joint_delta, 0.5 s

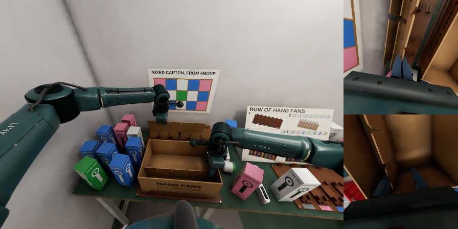R joints 74 39 -92 111 -106 83 -19, 401 -131 93, 0 0 -100, 100 2 0, 53. L joints 94 22 -102 80 80 -71 -28, 586 90 178, 31 1 -95, -95 -2 -31, 2. Torso joints 420. Base. Head 5 36. Camera 117 8 578, 81 7 -59, 9 -100 0

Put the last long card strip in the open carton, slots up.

R502500501501502502501500 L565521546624652364632498 T498 B500500500
